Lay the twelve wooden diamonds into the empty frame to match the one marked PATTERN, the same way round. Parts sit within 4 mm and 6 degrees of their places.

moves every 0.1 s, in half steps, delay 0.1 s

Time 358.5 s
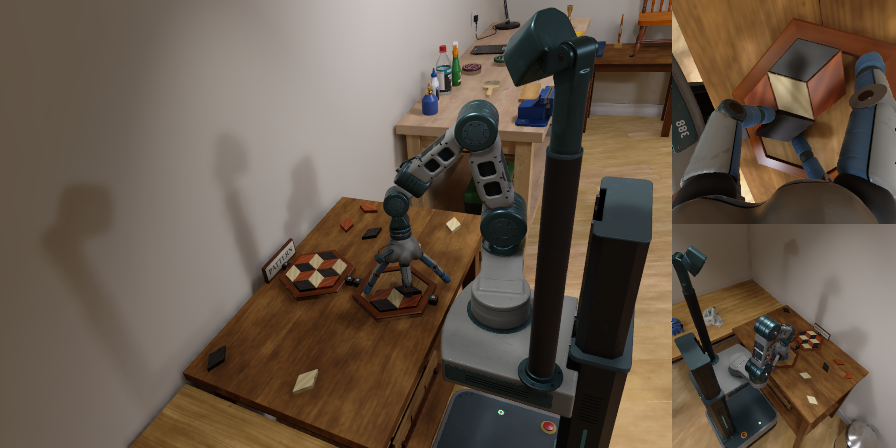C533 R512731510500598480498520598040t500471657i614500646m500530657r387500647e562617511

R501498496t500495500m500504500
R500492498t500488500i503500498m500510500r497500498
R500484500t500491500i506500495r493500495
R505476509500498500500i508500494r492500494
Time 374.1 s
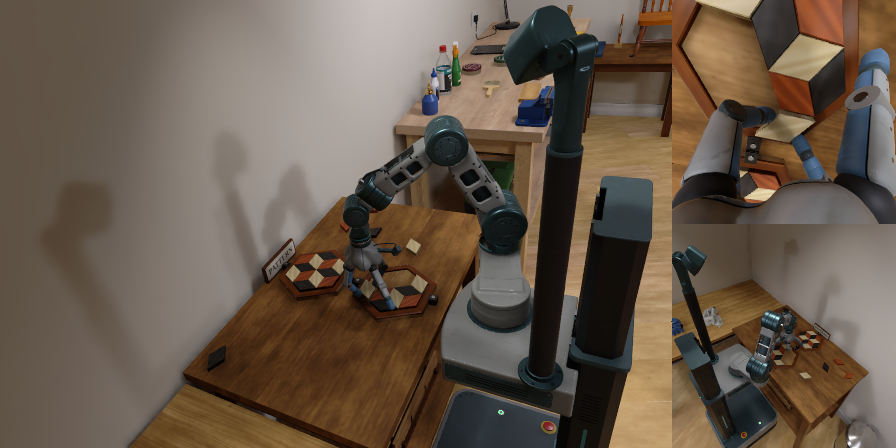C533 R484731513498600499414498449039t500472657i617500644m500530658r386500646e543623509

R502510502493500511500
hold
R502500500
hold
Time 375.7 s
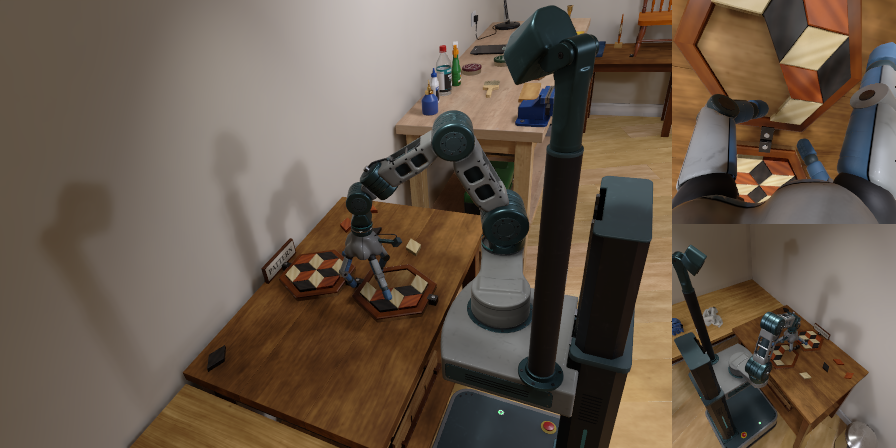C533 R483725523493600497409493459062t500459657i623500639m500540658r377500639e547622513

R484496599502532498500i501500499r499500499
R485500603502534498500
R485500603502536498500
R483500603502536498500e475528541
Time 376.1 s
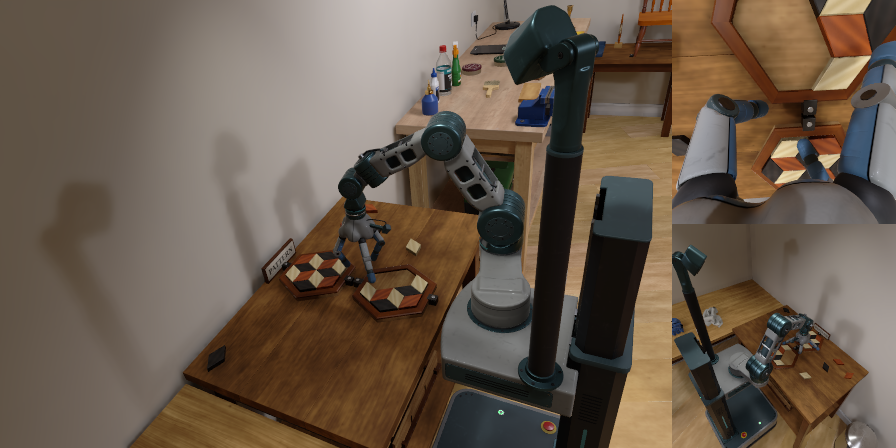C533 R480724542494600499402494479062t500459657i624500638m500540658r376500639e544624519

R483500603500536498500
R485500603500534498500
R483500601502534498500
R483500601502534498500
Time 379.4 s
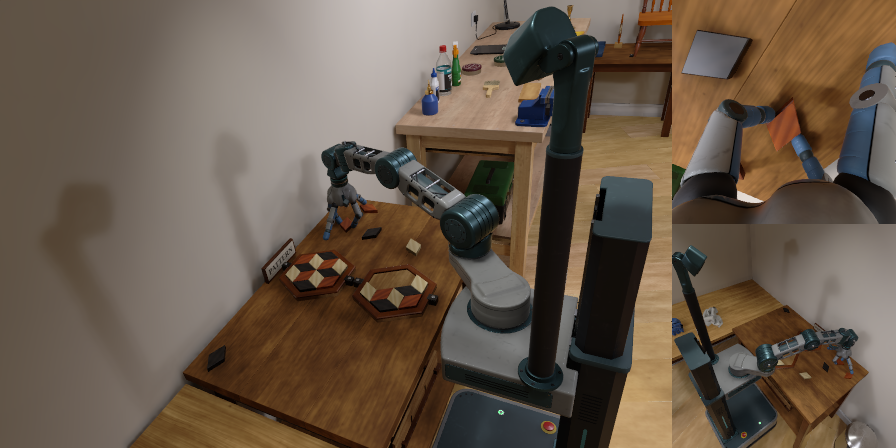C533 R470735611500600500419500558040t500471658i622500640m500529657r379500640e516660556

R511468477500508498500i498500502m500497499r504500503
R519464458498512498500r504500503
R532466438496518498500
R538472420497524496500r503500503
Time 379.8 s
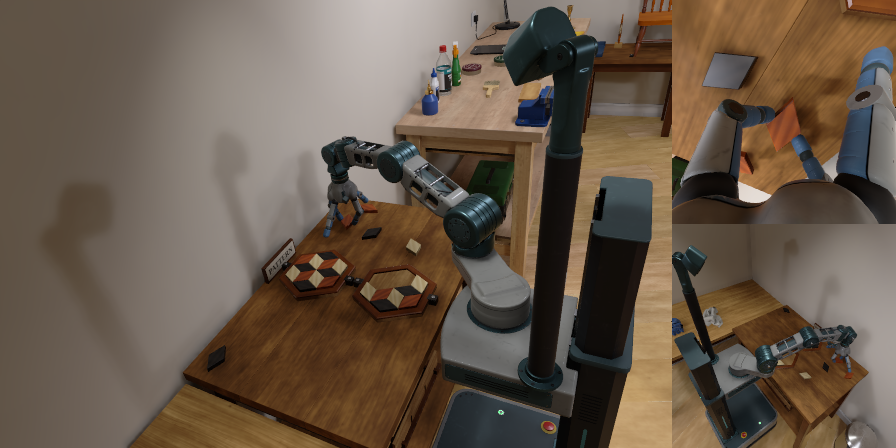C533 R472729606501600500422500562040t500471657i619500643m500529657r383500644e519653553

R544478409495526495500
R544484405495528495500e554444454
R546490405493528495500
R546494405492528497500r499500499
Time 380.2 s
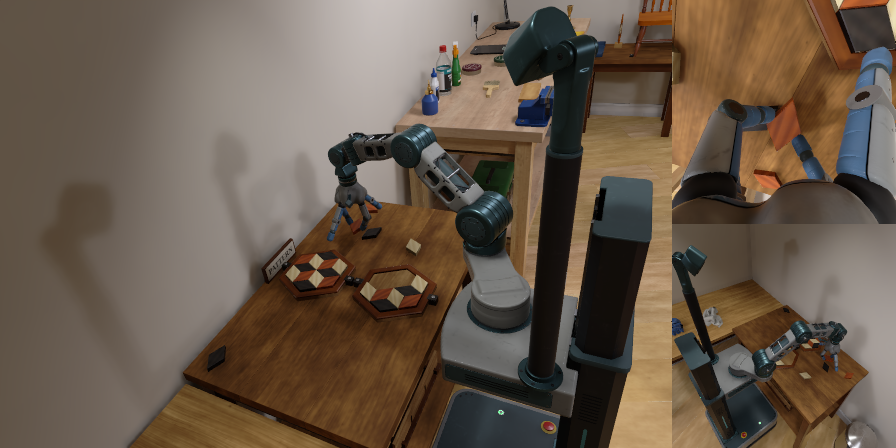C533 R481725588503600498435504576040t500471657i619500643m500529657r386500646e529638543

R544498405492528497500
R544500405492528497500
R546500405492528497500r501500500
R546500405492528497500
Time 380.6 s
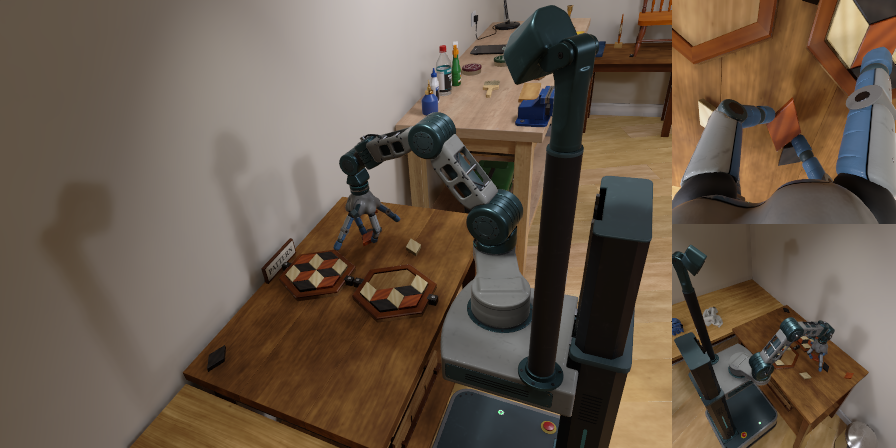C533 R490724567504600493452508587040t500471657i619500643m500529657r385500646e540629533

R546500405492528497500
R544500405490528497500
R544500407490528497500
R546502407492528499500
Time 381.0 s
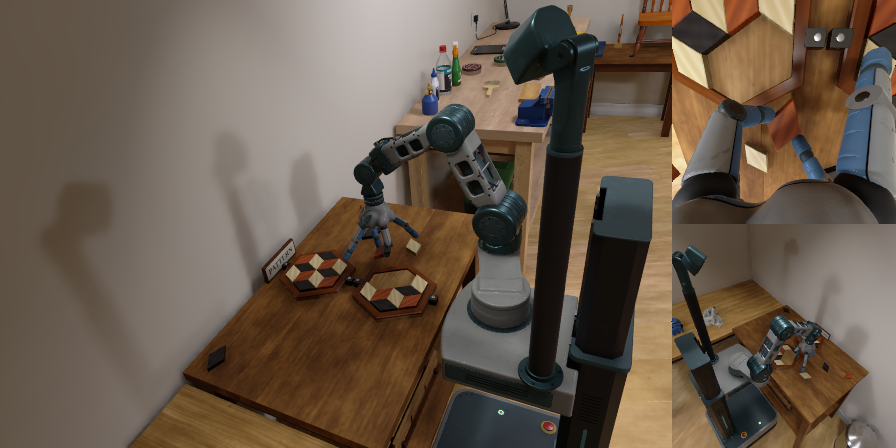C533 R501724544503599487474513596040t500471657i619500643m500529657r387500646e552620521

R546504407492528499500
R538508420492524499500
R530514437494518499500
R522514456494512499500
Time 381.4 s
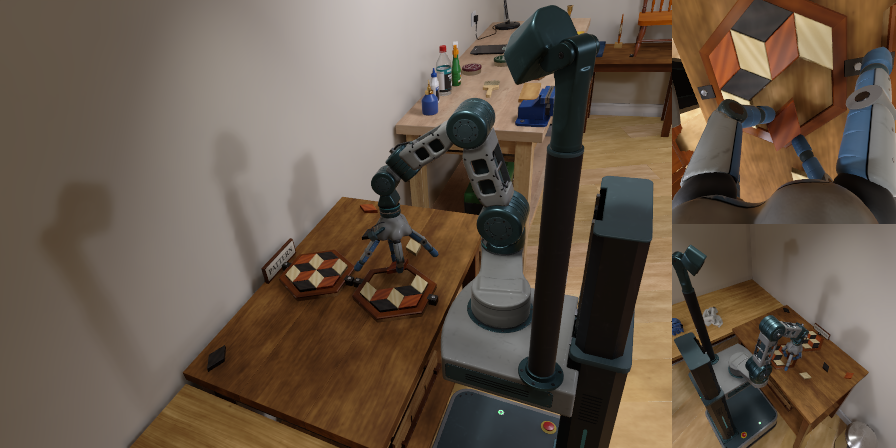C533 R509725526501599483492517598040t500471657i619500643m500529657r386500646e561617515

R513510473496508499500
R503506488
hold
R500500500
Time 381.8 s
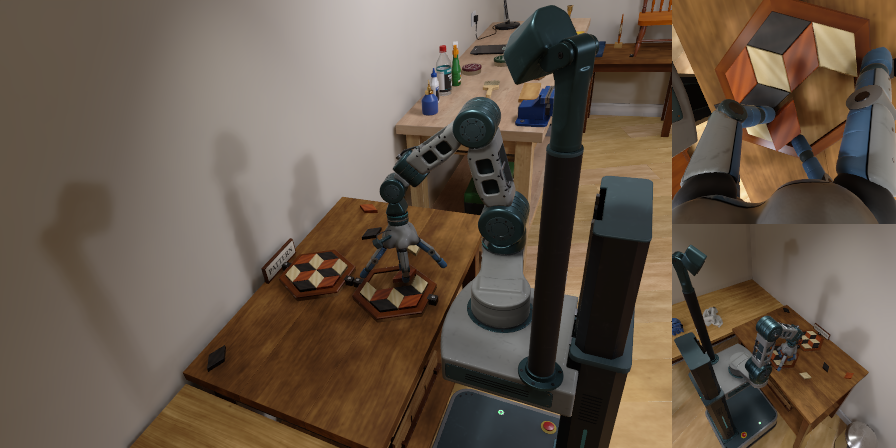C533 R512727521500598481497519598040t500471657i619500643m500529657r386500646e562616514

hold
R500500500
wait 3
R498502500
R496506498
R498514498
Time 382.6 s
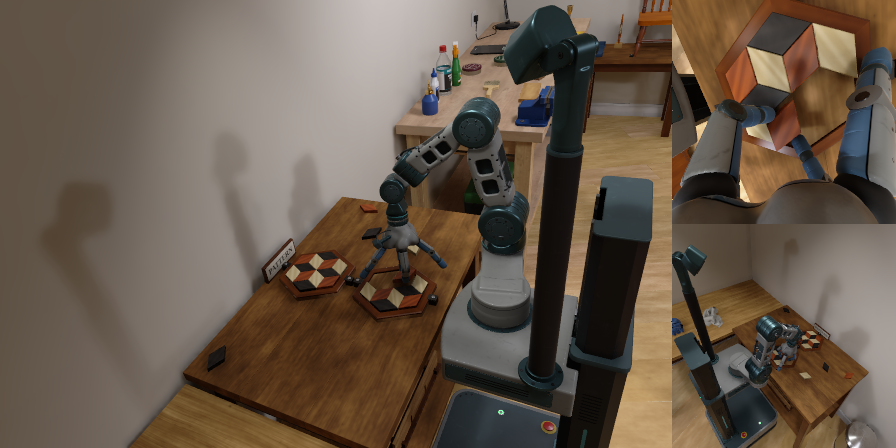C533 R511728521500598481497519598040t500471657i619500643m500529657r386500646e561617514

R500520498
R502516498
R502506496
hold
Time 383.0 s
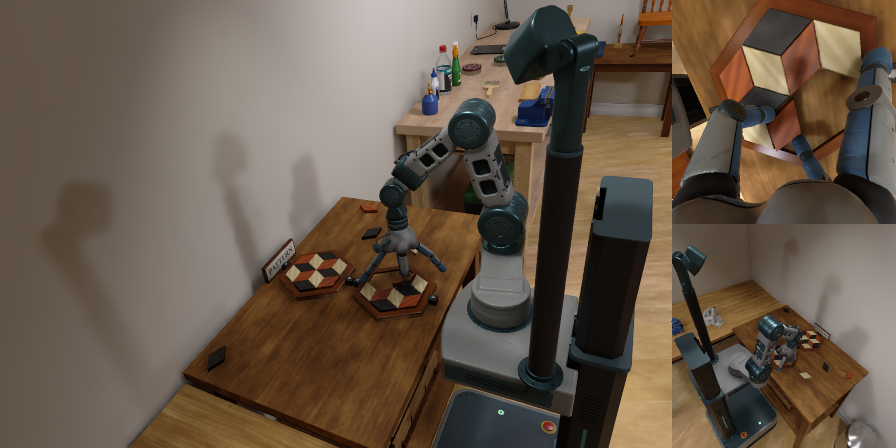C533 R511731521500598481497519598040t500471657i619500643m500529657r386500646e559617515

R500500498
hold
hold
R500500500
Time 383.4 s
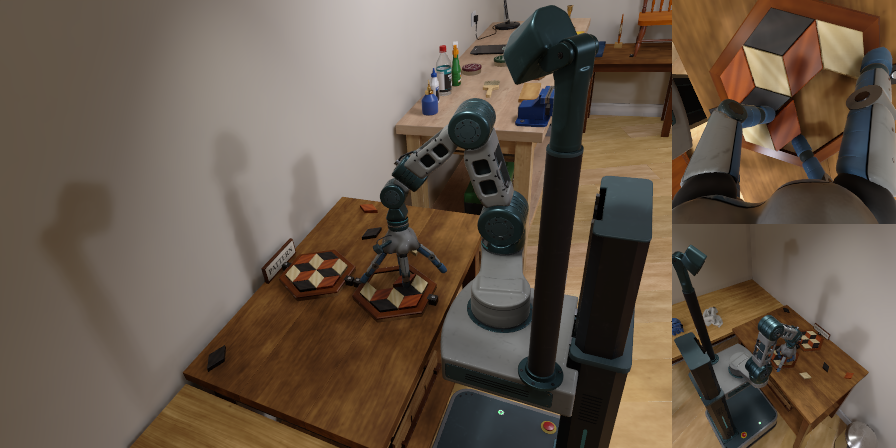C533 R511731520500598481497519598040t500471657i619500643m500529657r386500646e559617515

hold
Rm500498499r500500501
Rt500501500m500499500r500500501
R500500498t500499500m500501500r501500500
R501500496t500496500m500503500r498500498
R501498496t500494500m500505500
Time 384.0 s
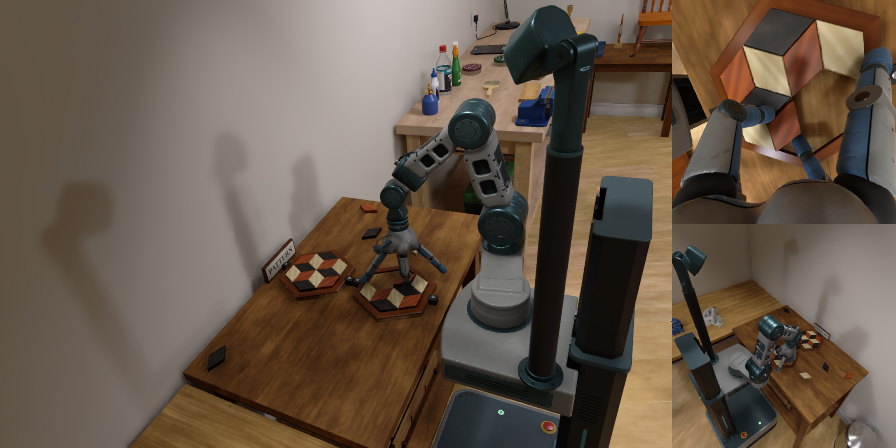C533 R511731520500598481497519598042t500470658i619500643m500531658r387500647e559617515

R500492498t500490500i503500498m500510500r495500496
R500484500i504500496r494500495
R497474510m500506500r493500495
R493470523i503500497r494500495
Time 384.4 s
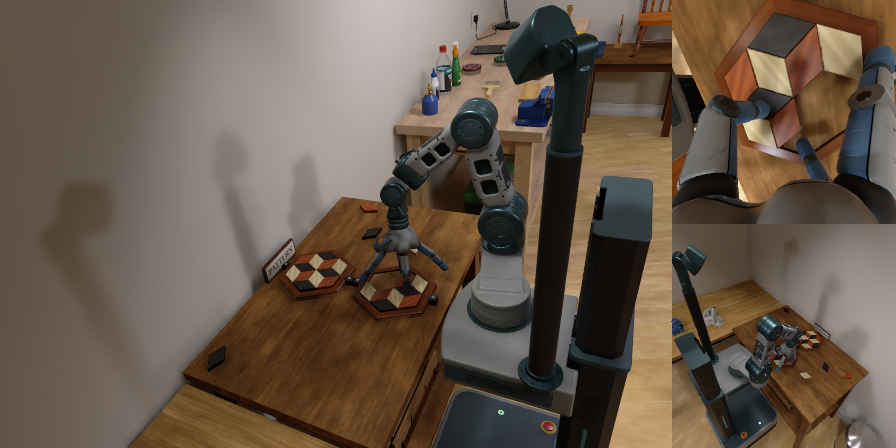C533 R511729520500598481497519598060t500460658i621500641m500539658r381500642e561617514

R486476545502500500500i502500498
R480484566506500501500e492512517
R475494584508500499500i501500499
R474498592508500499500
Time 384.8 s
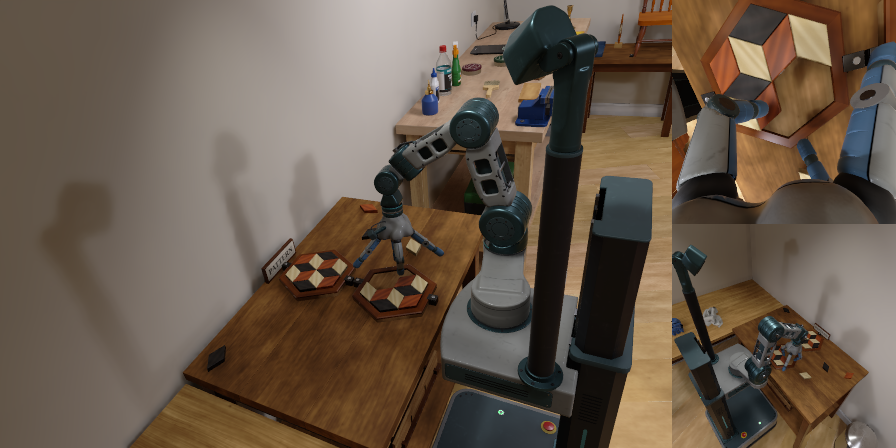C533 R508724531500599483497517599062t500459658i623500639m500541658r376500638e561617516

R470500597508500501500
R471500599508500501500
R473500599510500501500
R471500599510500499500
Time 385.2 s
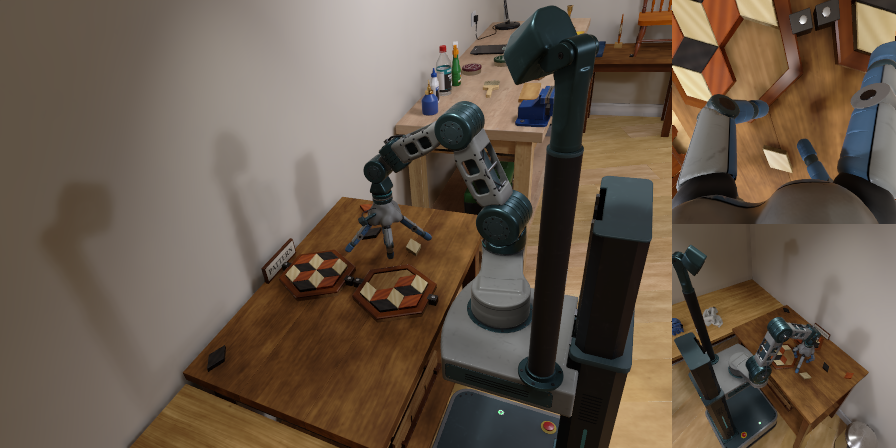C533 R503724552500599488497512599062t500459658i624500639m500541658r376500638e554621524

R470500597510500499500
R470500597510500501500
R471504599510500501500
R472508597510500501500
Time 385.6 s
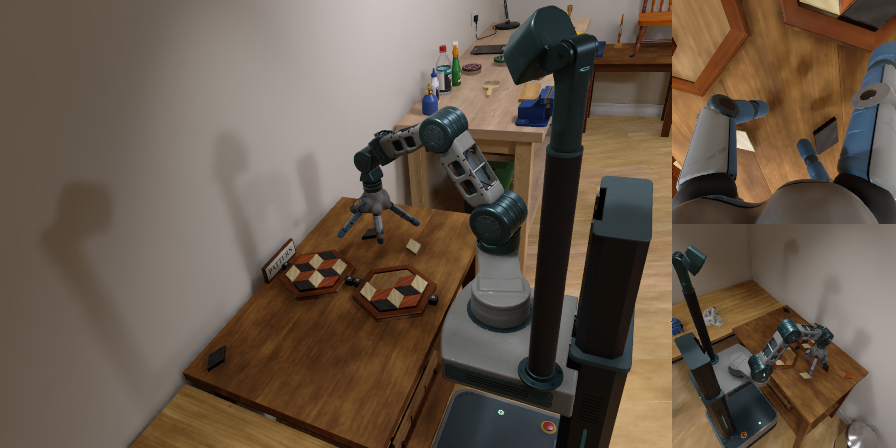C533 R497724573500600494497506600062t500459658i624500639m500541658r376500638e546626533

R473512583510498501500
R480514566
R486514545506500501500
R491512527
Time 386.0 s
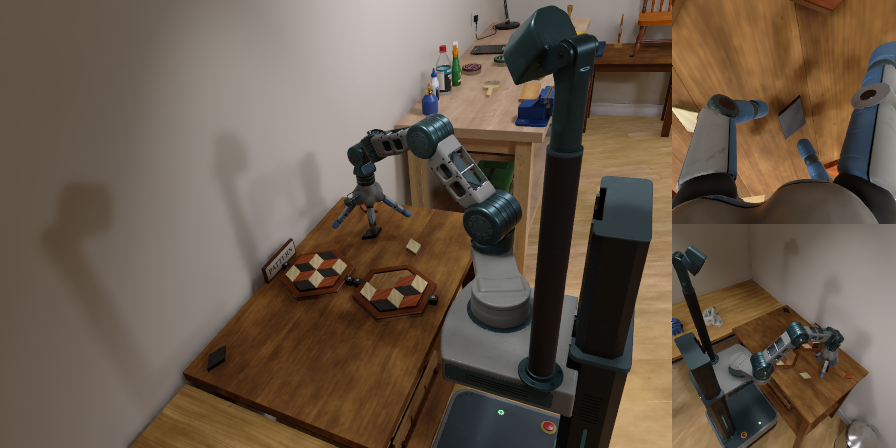C533 R492727590500600498496501600062t500459658i624500639m500541658r376500638e539633542

R495506511
hold
R500500500502500500500
hold
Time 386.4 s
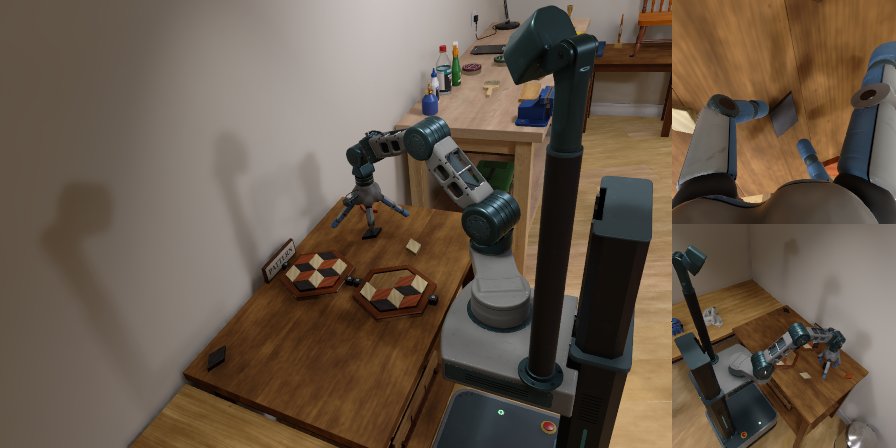C533 R491728593500600500496500600062t500459658i624500639m500541658r376500638e537635544

hold
hold
R498516500t500505500m500494500
R498532498500502500500e497516506
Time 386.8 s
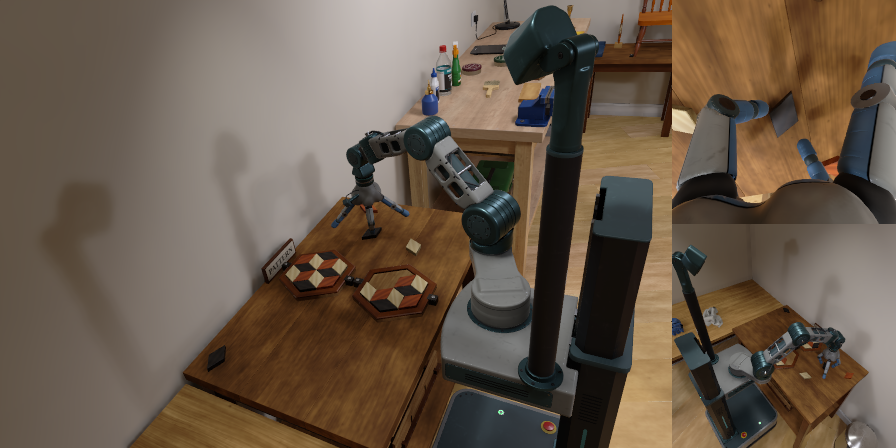C533 R491728593500600501496499600062t500459658i624500638m500541658r376500638e537635543

R500534498t500505500
R500526500t500505500m500494500
R500516500t500505500m500494500
R500510500t500505500
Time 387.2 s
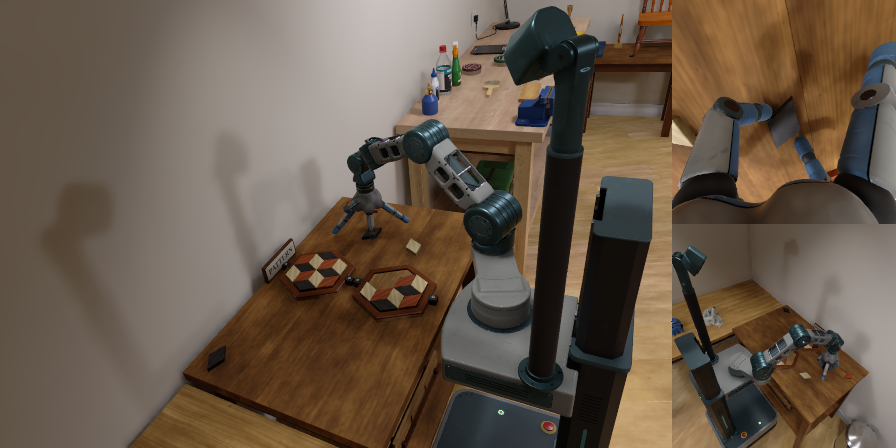C533 R491735592500600500497500600048t500466658i624500638m500533658r376500638e536638545

Rt500505500m500494500
R500500500t500505500m500494500
Rt500501500m500498500
Rt500502499i499500501m500496498r501500501
R500500500i497500503m500495497r503500503
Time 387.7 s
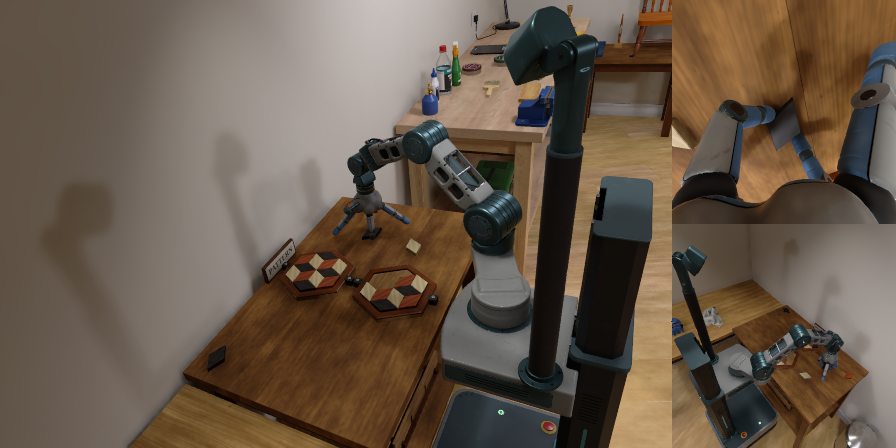C533 R491735592500600500497500600040t500470658i624500639m500529659r376500638e536638545

R500496500t500505499i496500504m500493498r504500504
R500488498
R501476490500504500500
R501468480500508500500i498500502r502500502
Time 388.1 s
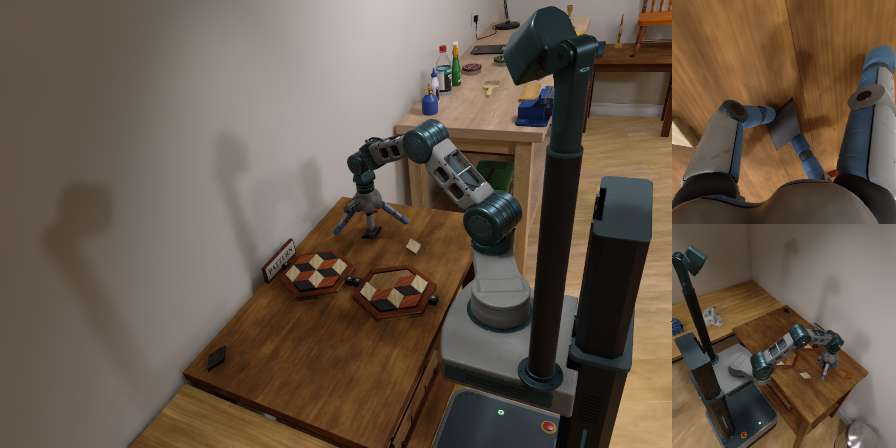C533 R491734592500600500497500600039t500471658i620500642m500529658r380500642e536638545

R503464462498516500500
R503468442498524500500
R503474428496530499500
R502478418496534499500
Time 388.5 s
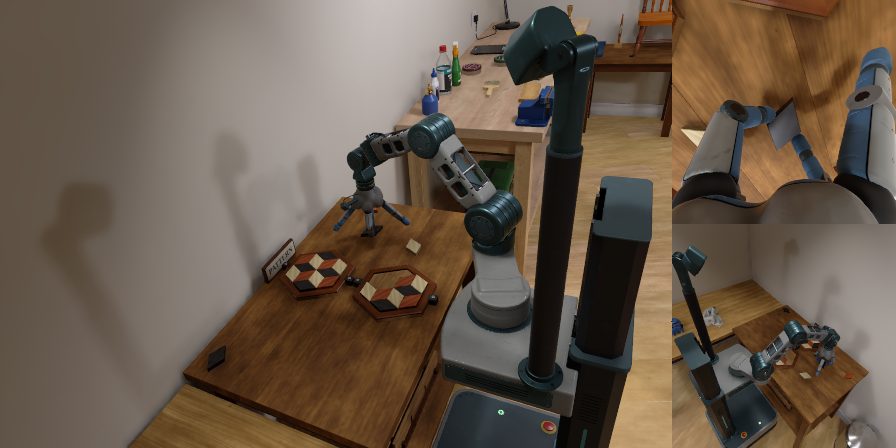C533 R492727583499600500511500599039t500471658i618500643m500529658r382500643e539632539

R503486414496536499500
R505492414496536501500
R505496416496536501500
R505498416496536501500
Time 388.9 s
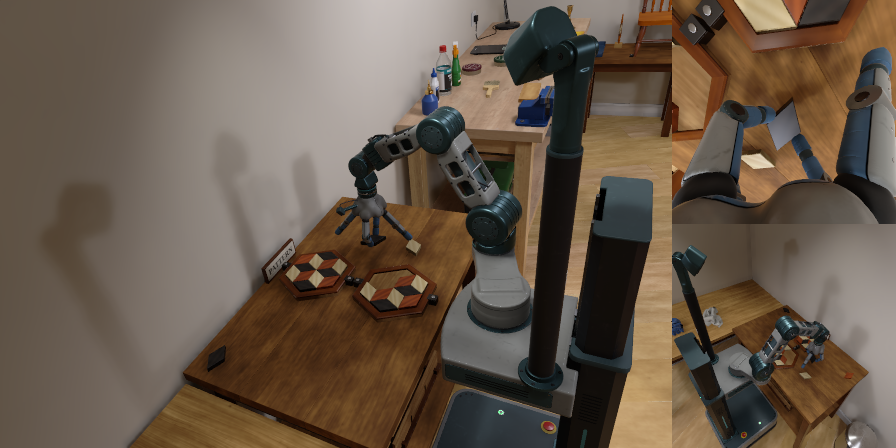C533 R492724564498600498537502593039t500471658i618500643m500529658r382500643e544625529

R503500414496534501500e525484465
R505500414496534501500e526486467
R507500416496536501500
R505500416496536501500
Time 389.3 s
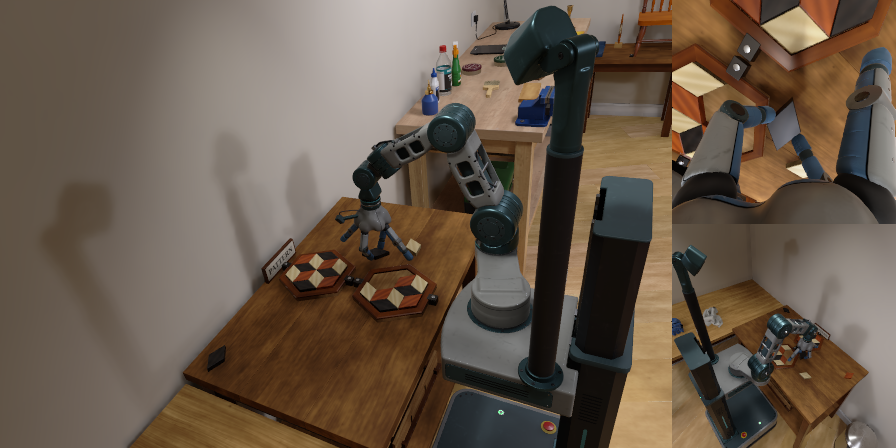C533 R493724546496600497560505580039t500471658i618500643m500529658r382500643e549621521

R503502414496536501500
R505504416498534502500
R503510428498530502500
R503514444498524502500
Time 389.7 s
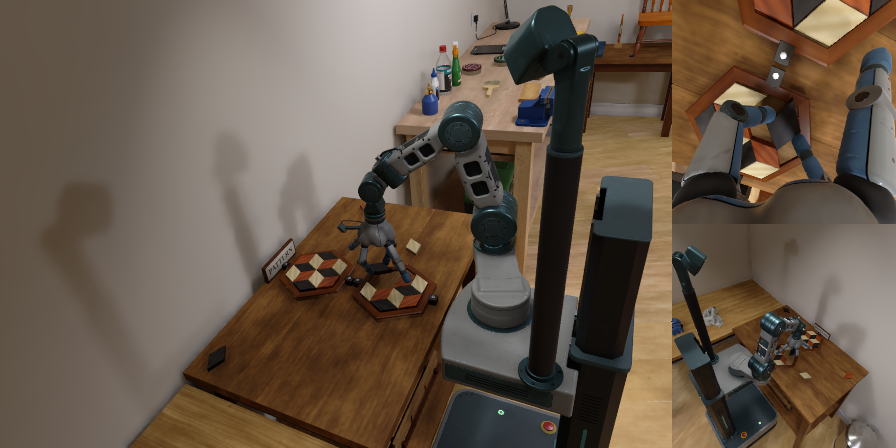C533 R494725526494600497580507559039t500471658i618500643m500529658r382500643e553617513

R503514462498516502500
R501510476498508502500
R500506488498504500500
hold
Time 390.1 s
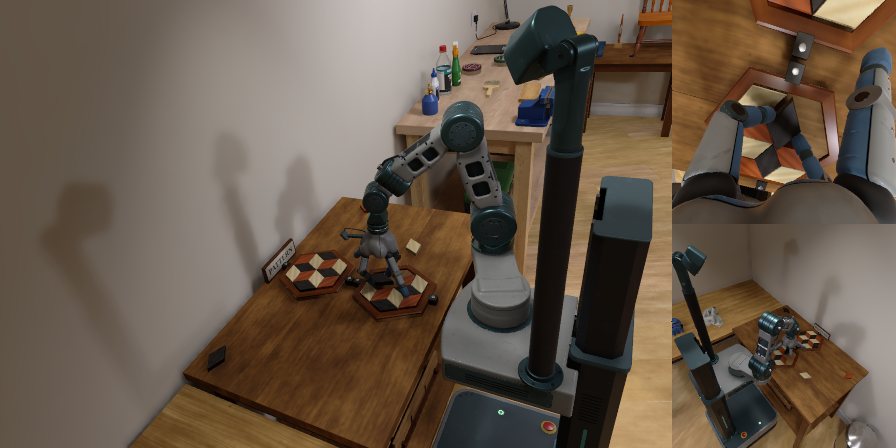C533 R494728520492600496585508552039t500471658i618500643m500529658r382500643e553617512

hold
hold
hold
R498502502
R496504501500500498500
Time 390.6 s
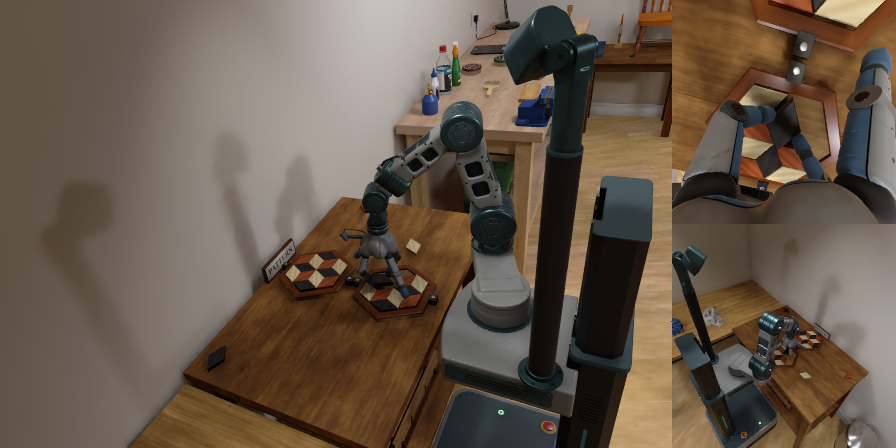C533 R494728520493600496585508552039t500471658i618500643m500529658r382500643e553617512

R498510502
R500514500
R501510494
R501504490498500502500
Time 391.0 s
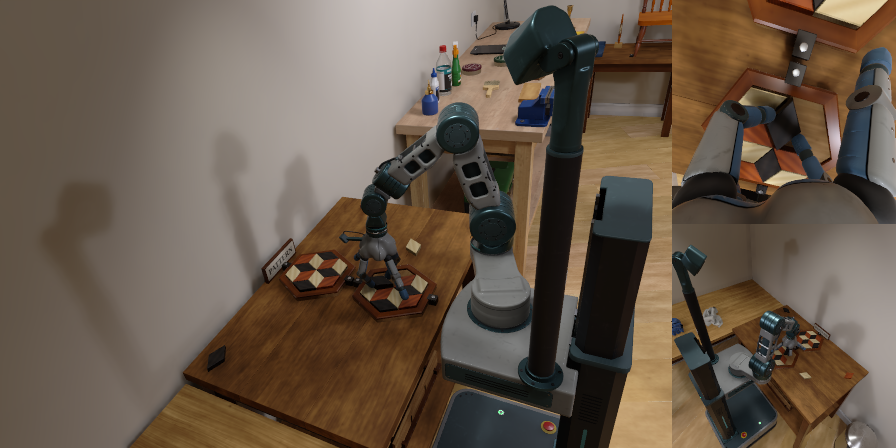C533 R493730520494600496585507552039t500471658i618500643m500529658r382500643e550617512

R503506494493500511500
R506508501488500519500
R506506503490500515500
hold
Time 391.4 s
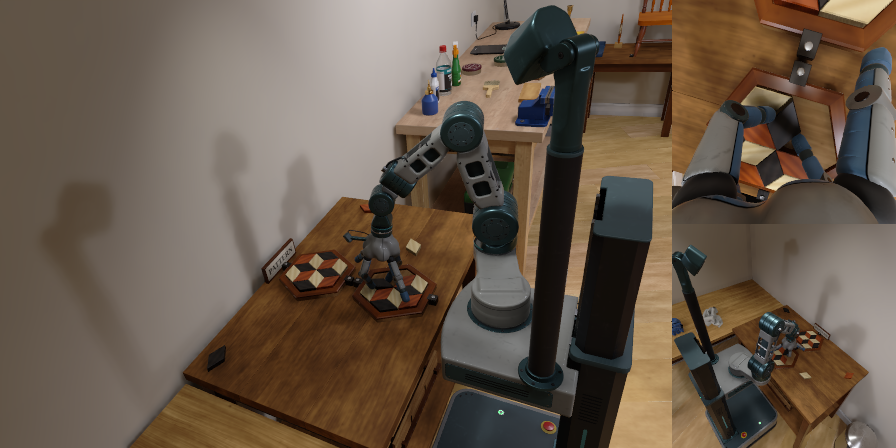C533 R494731520484598490584519551039t500471658i618500643m500529659r382500643e554617513

R500502500
hold
Rt500503499m500495498
Rt500501499m500498499
R498502500t500499500m500501500
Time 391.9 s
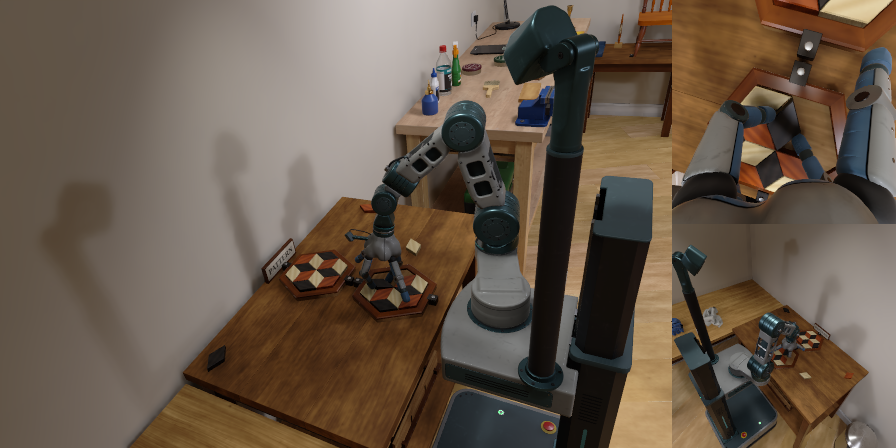C533 R494731520484598490584519551039t500471658i618500643m500530659r382500643e555617514

Rt500497500m500503500
R496498498t500494500m500505500
R496492498t500486500i503500498m500513499r497500498
R498484500t500489500i504500496m500509499r496500496
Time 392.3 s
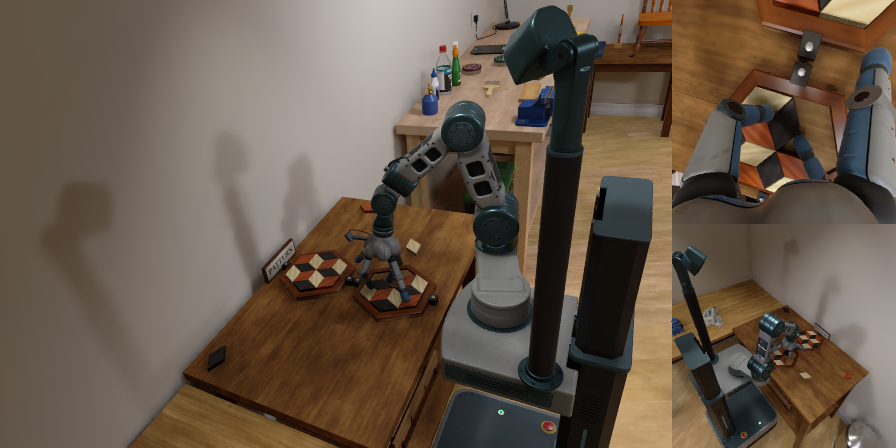C533 R493731519484598490584519551047t500467658i618500643m500533659r382500643e554617514

R505476509t500494500i505500496r495500496
R514470520502500498500
R527474540502498496500t500501500i502500498r498500498
R537482559503498494500m500499500
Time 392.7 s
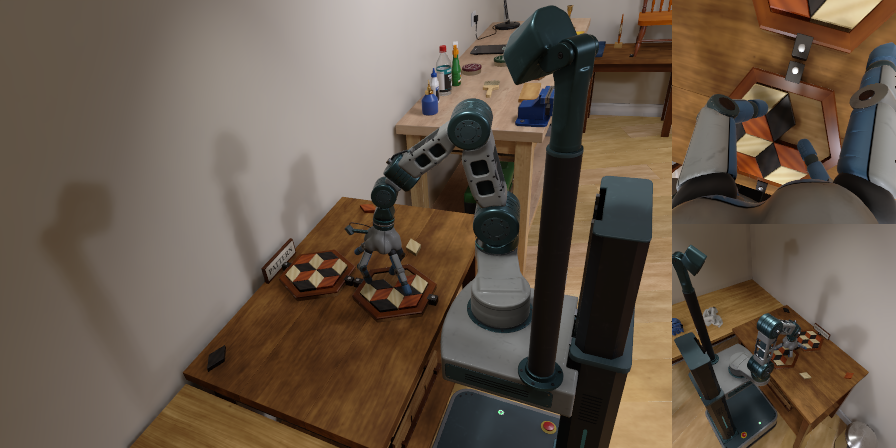C533 R495726522485598491584518551064t500458658i623500639m500541658r377500639e558616513

R547492576505500493500i501500499r499500499
R554498585507500491500
R557500588507498489500
R557502588507498489500
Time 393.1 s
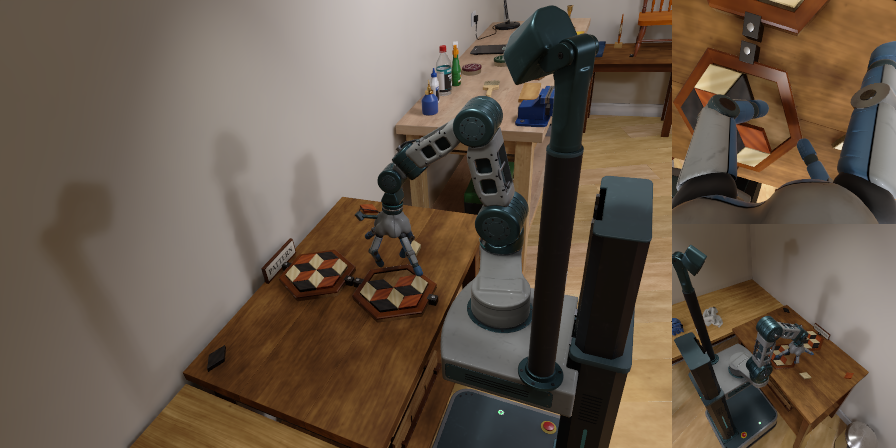C533 R506724539490599494584512553062t500459658i624500639m500540658r376500639e563616514

R557504588507498491500e511510522
R556508586507500491500
R549512575507500493500
R537514559505500493500
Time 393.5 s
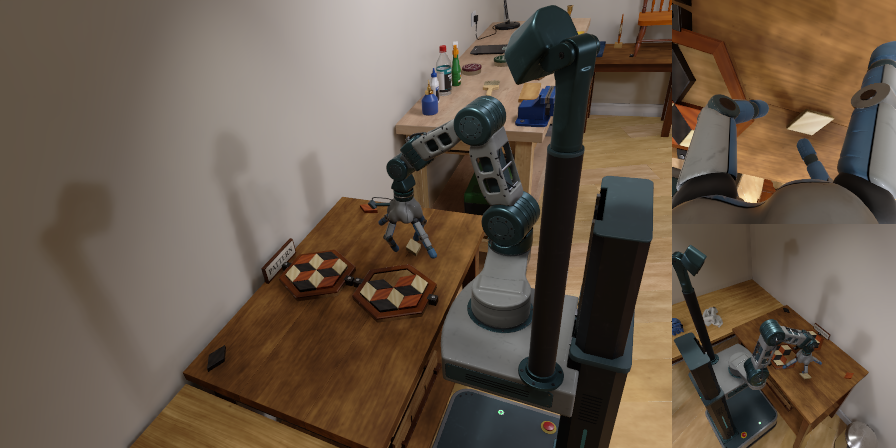C533 R520726559497600498584503554062t500459658i624500638m500540658r376500638e565618520

R525514539
R515512524502500496500
R507506511
hold
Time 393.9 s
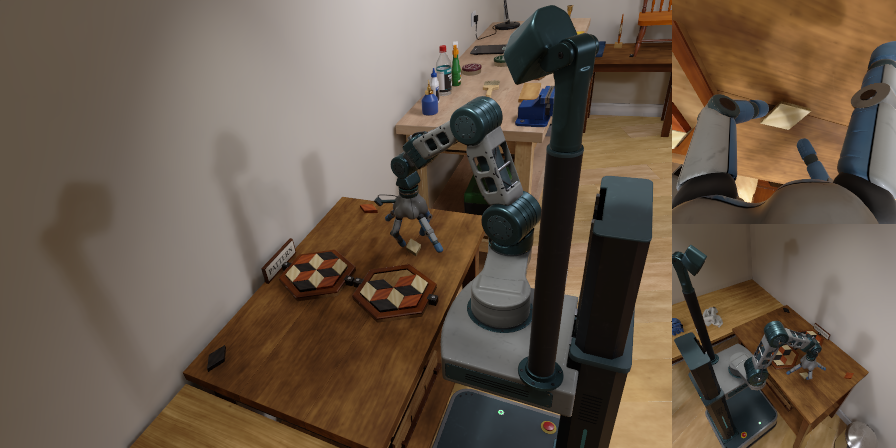C533 R524728565500600500584500555062t500459658i624500638m500540658r376500638e564620523

R500500500502500500500
hold
hold
R500500500
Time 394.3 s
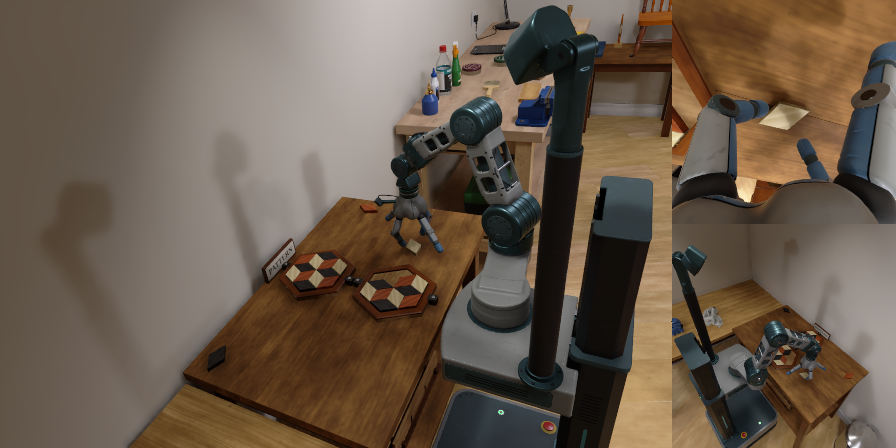C533 R524728565500600500584500555062t500459658i624500638m500540658r376500638e564619523

hold
R500508500t500506500m500494500
R498524500
R498532500t500506500m500494500
R498530500t500506500m500494500
R500522498t500506500m500494500
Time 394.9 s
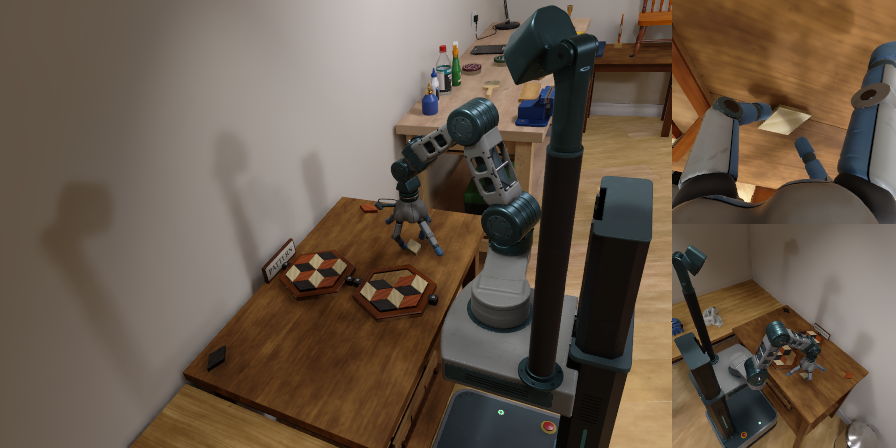C533 R524732565500600500584500555051t500465658i624500638m500535658r376500638e562621525

R498512500t500506500m500494500
R498506500t500506500m500494500
Rt500502499m500498499
Rt500503498i499500501m500495497r501500501
